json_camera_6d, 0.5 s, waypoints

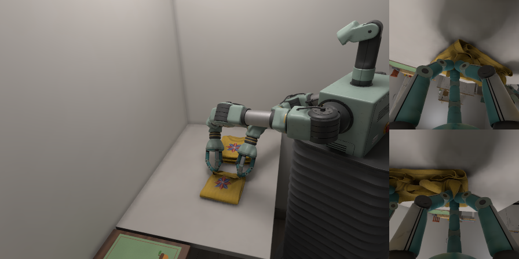R 221 212 1288, -29 96 1, 54 17 -83, 0, tips 0 -8 147, 3 6 145, -5 4 147. L 100 196 1341, -2 98 -18, 76 13 63, 2, tips 0 10 146, 8 -3 147, -7 -3 147. Base. Camera 871, -10 -87 -48
{"right": {"position": [0.221, 0.212, 1.288], "rotation": [0.792, 0.233, 0.565, 0.539, 0.168, -0.825], "gripper": 0.000, "thumb": [0.000, -0.008, 0.147], "index": [0.003, 0.006, 0.145], "middle": [-0.005, 0.004, 0.147]}, "left": {"position": [0.100, 0.196, 1.341], "rotation": [-0.646, 0.123, 0.753, 0.763, 0.134, 0.632], "gripper": 0.002, "thumb": [0.000, 0.010, 0.146], "index": [0.008, -0.003, 0.147], "middle": [-0.007, -0.003, 0.147]}, "base": [0.000, 0.000, 0.000]}

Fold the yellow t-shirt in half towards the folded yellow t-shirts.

{"right": {"position": [0.222, 0.210, 1.289], "rotation": [0.791, 0.239, 0.563, 0.539, 0.163, -0.826], "gripper": 0.028, "thumb": [0.000, 0.012, 0.133], "index": [-0.018, -0.010, 0.125], "middle": [0.020, -0.011, 0.123]}, "left": {"position": [0.100, 0.194, 1.342], "rotation": [-0.641, 0.131, 0.756, 0.767, 0.130, 0.628], "gripper": 0.000, "thumb": [0.000, 0.003, 0.141], "index": [-0.004, 0.003, 0.139], "middle": [0.005, 0.002, 0.138]}, "base": [0.000, 0.000, 0.000]}
